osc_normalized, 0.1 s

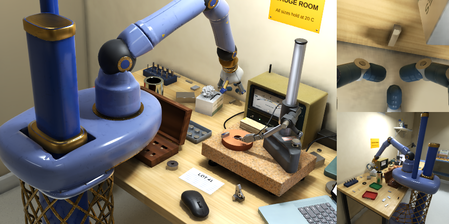R 689 8 59, 51 15 -84, 16 95 26, 19, tips 0 -17 133, 15 9 133, -14 10 132. Base. Camera -814 -1038 942, 64 60 -48, 70 -72 3

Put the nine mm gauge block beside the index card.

[-0.001, -0.001, -0.006, 0.000, 0.000, 0.000, 0.74, 0.000, 0.000, 0.000, 0.000, 0.000, 0.000, 0.002, -0.006, 0.005, 0.000, 0.000, 0.000]
